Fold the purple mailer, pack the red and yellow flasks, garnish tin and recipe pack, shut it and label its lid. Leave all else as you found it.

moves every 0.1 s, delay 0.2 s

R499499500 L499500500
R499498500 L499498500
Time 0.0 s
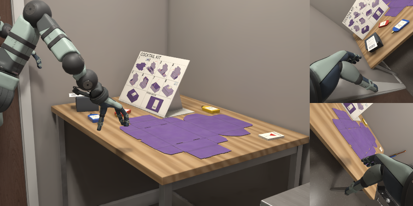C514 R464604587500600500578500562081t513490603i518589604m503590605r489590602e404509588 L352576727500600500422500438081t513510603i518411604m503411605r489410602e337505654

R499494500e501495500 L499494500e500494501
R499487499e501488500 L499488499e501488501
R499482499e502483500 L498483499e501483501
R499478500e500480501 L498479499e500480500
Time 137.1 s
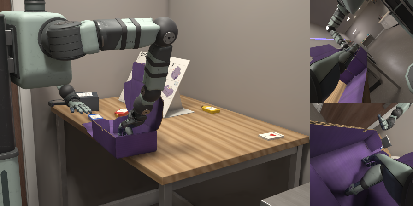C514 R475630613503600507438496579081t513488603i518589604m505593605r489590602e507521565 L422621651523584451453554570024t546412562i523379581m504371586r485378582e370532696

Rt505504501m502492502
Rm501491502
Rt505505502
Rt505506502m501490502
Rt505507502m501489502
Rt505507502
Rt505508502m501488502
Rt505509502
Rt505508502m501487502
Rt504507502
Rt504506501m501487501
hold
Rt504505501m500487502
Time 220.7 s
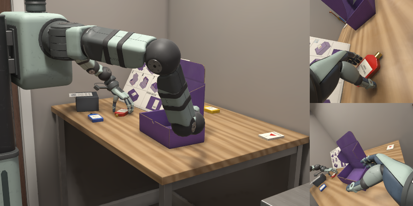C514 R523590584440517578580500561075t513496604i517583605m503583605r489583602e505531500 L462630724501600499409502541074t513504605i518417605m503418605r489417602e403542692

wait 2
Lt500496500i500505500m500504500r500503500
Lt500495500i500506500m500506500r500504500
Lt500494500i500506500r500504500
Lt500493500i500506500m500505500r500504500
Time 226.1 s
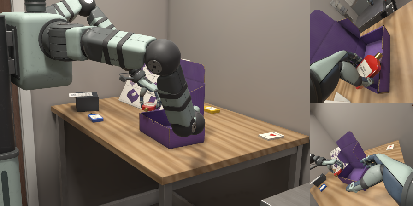C514 R523590584440517578580500561075t513496604i517583605m503583605r489583602e505531500 L502603649501600499403501524049t513495604i518433605m503432605r489432603e432504672

L524508497
hold
L498499501
hold
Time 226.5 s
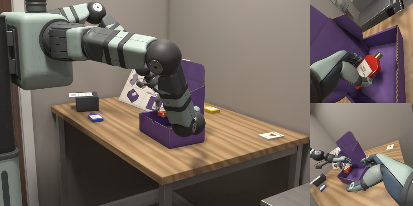C514 R523590584440517578580500561075t513496604i517583605m503583605r489583602e505531500 L513607647501600500402501521049t513495604i518433605m503432605r489432603e439510666

L498503500
L499523501
L498542501500499500500
L498544500
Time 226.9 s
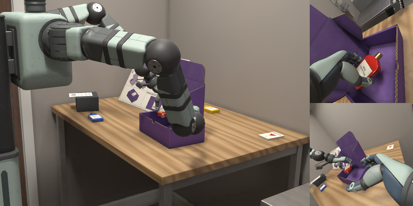C514 R523590584440517578580500561075t513496604i517583605m503583605r489583602e505531500 L513611647502600500402502521049t513495604i518433605m503432605r489432603e440514666

L498536501
L498524500
L498514500
L498506500
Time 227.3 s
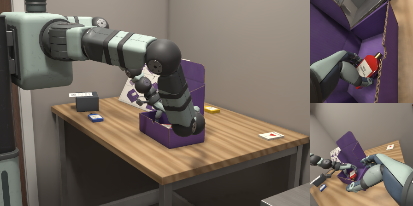C514 R523590584440517578580500561075t513496604i517583605m503583605r489583602e505531500 L513628647501600499402501520049t513495604i518433605m503432605r489432603e443527664

hold
hold
L497495501t501487499i499507499m500503499
L495487501t500496500i500502500m500501500r500501500
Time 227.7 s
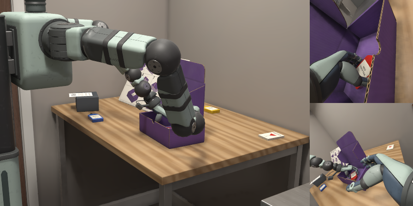C514 R523590584440517578580500561075t513496604i517583605m503583605r489583602e505531500 L513629647502600500402502520049t513495604i518433605m503432605r489432603e443529664

L497474501t500501500i500499500m500499500r500499500e495479506
L498463500e493472507
L499455500i500499500m500499500r500499500
L499455500t500501500i500499500m500499500r500498500
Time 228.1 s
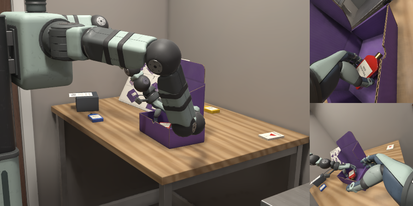C514 R523590584440517578579500561075t513496604i517583605m503583605r489583602e505531500 L512619647502600500402502520053t513497604i518432605m503431605r489432603e441520666

L499472500t500503500i500497500m500497500r500497500
L499490500t500506500i500492500m500492500r500491500
Li500490500m500491500r500490500
Lt500502500i500493500
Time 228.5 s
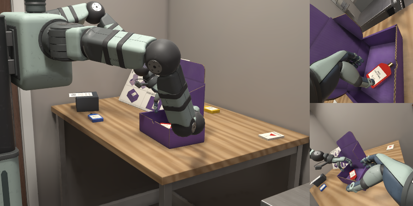C514 R523590584440517578580500561075t513496604i517583605m503583605r489583602e505532499 L512607647502600500402502520059t513500604i518428606m503428605r489427603e438510667

Lt500499500r500497499
hold
L498499500
L497499501
hold
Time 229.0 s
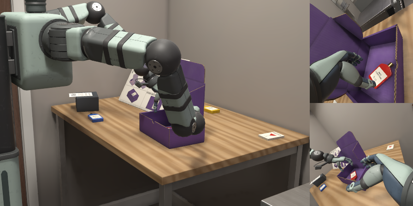C514 R523590584440517578580500561075t513496604i517583605m503583605r489583602e505531499 L512607647502600500402502520067t513501604i518421606m503421605r489420602e438510667

hold
hold
L495479510
L491458519501500499500
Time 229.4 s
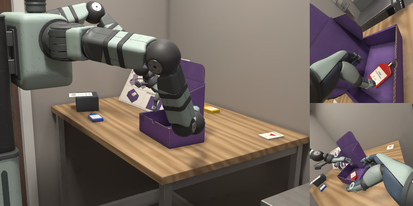C514 R523590584440517578580500561075t513496604i517583605m503583605r489583602e505531499 L512607648502600500402502520067t513501604i518421606m503421605r489420602e438510667

L489449519502499498500
L489449515504497498500
L489450514505495499500e478466500
L488451517505494500500e477468498
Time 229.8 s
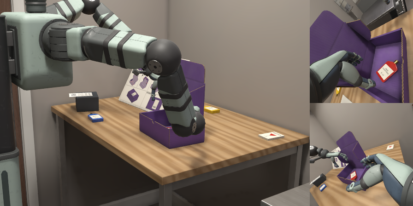C514 R523590584440517578579500561075t513496604i517583605m503583605r489583602e505531499 L509590654504600502402503519067t513501604i518421606m503421605r489420602e429494670

L487459526505492502500
L486465535505490503500
L486468540505489504500
L488470538504489505500
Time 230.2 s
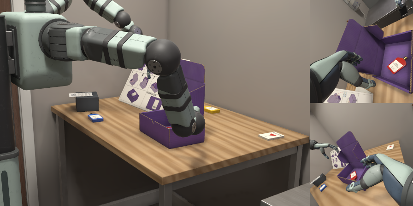C514 R523590584440517578580500561075t513496604i517583605m503583605r489583602e505532500 L504570664502599511400501508067t513501604i518421606m503421605r489420602e419481669

L493481523502493503500
L497494507501498501500
hold
hold
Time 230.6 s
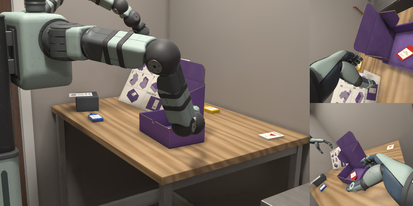C514 R523590584440517578580500561075t513496604i517583605m503583605r489583602e505532500 L500560677496599515400496495067t513501604i518421606m503421605r489420602e415477667

hold
hold
B502500500
B507500501
B514501502
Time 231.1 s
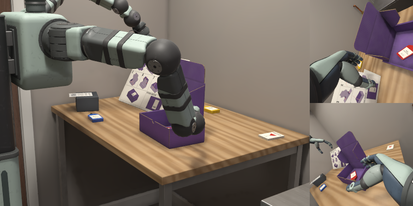C514 R523590584440517578580500561075t513496604i517583605m503583605r489583602e505532500 L500560677495599515400496495067t513501604i518421606m503421605r489420602e416477667

B522502502
B529502503
L500501502 B535502504
B541502505
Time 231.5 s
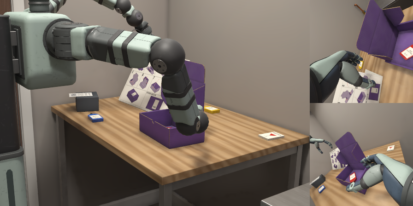C514 R528590589440517578579500561075t513496604i517583605m503583605r489583602e513532506 L505560682496599515400496495067t513501604i518421606m503421605r489420602e422478673

B545503505
B548504506
B551504506
B553503506
